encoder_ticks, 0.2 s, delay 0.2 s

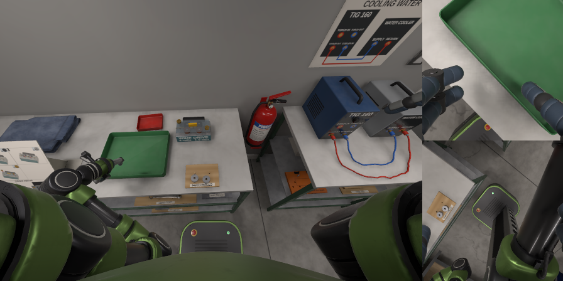R joints 66 85 135 -46 115 38, 225 -342 1486, 8 0 -100, -71 -70 -6, 126, tips 0 -75 146, 12 74 147, -12 74 147. L joints 53 -11 141 49 -105 96, 359 430 1033, 35 26 -90, 69 -72 6, 59, tips 0 39 145, 12 -38 147, -12 -38 147. Torso joints 671. Base. Head 0 57. Camera 102 -1 1664, 54 0 -84, 0 -100 0
2801,3014,3585,1519,3358,2479,126,0,-75,146,12,74,147,-12,74,147,2652,1925,3652,2601,856,3143,59,0,39,145,12,-38,147,-12,-38,147,671,0,0,2048,2048,2697

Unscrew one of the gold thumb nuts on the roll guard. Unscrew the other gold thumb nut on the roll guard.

2802,3018,3581,1519,3358,2477,126,0,-75,146,12,74,147,-12,74,147,2654,1927,3656,2603,851,3147,60,0,39,145,12,-38,147,-12,-38,147,715,0,0,2048,2047,2696
